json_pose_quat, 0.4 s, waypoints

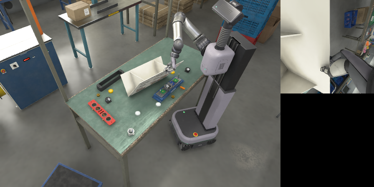R 440 -2 1048, 75 -10 -66, -32 81 -50, 0, tips 13 32 104, 21 41 105, 5 41 104, -8 36 46. Base. Camera 877 944 1915, -17 -66 -74, -97 24 1
{"arm": {"position": [0.440, -0.002, 1.048], "rotation": [0.377, -0.259, 0.872, -0.172], "gripper": 0.000, "thumb": [0.013, 0.032, 0.104], "index": [0.021, 0.041, 0.105], "middle": [0.005, 0.041, 0.104], "ring": [-0.008, 0.036, 0.046]}, "base": [0.000, 0.000, 0.000]}

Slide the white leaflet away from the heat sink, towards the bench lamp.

{"arm": {"position": [0.471, -0.081, 1.080], "rotation": [0.357, -0.213, 0.909, -0.025], "thumb": [0.019, 0.066, 0.083], "index": [0.013, 0.022, 0.095], "middle": [0.003, 0.028, 0.096]}}
